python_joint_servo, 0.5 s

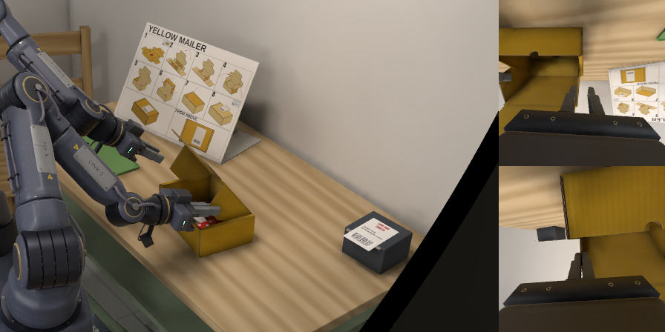R joints -75 74 -62 135 22 -46 39, 499 -129 120, 95 -14 -27, 15 99 2, 2. L joints 14 25 46 130 -117 43 103, 478 82 167, 78 -14 -61, 21 98 5, 22. Torso joints 463. Base. Camera -441 -1342 1161, 56 65 -51, 78 -62 7
right.servo_j([-1.307, 1.294, -1.088, 2.357, 0.387, -0.800, 0.689])
right.gripper.move(0.002)
left.servo_j([0.245, 0.433, 0.797, 2.274, -2.037, 0.754, 1.791])
left.gripper.move(0.022)
torso.move(0.463)
base.move(0.000, 0.000, 0.000)

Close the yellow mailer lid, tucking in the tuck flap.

right.servo_j([-1.305, 1.289, -1.086, 2.354, 0.380, -0.792, 0.688])
right.gripper.move(0.000)
left.servo_j([0.407, 0.264, 0.817, 2.061, -1.231, 0.485, 0.618])
left.gripper.move(0.055)
